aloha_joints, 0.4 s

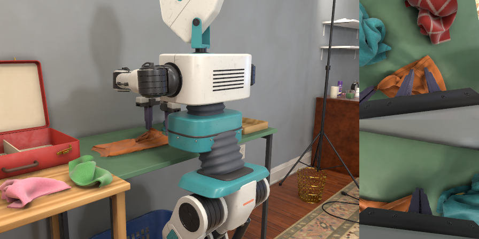R joints 89 19 -96 63 -88 84 43, 579 -132 36, 0 0 -100, 1 -100 0, 3. L joints 86 -12 -95 71 -92 85 -18, 405 -135 29, 0 0 -100, -98 20 0, 34. Torso joints 312. Base. Camera -755 853 421, 73 -66 -20, -67 -74 0
[1.507, -0.201, -1.656, 1.245, -1.606, 1.481, -0.319, 0.27, 1.545, 0.330, -1.670, 1.094, -1.544, 1.465, 0.750, 0.02, 0.312, 0.000, 0.000, 0.000]

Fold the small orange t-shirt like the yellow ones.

[1.507, -0.199, -1.656, 1.251, -1.606, 1.481, -0.315, 0.19, 1.545, 0.331, -1.670, 1.094, -1.545, 1.465, 0.751, 0.01, 0.312, 0.000, 0.000, 0.000]
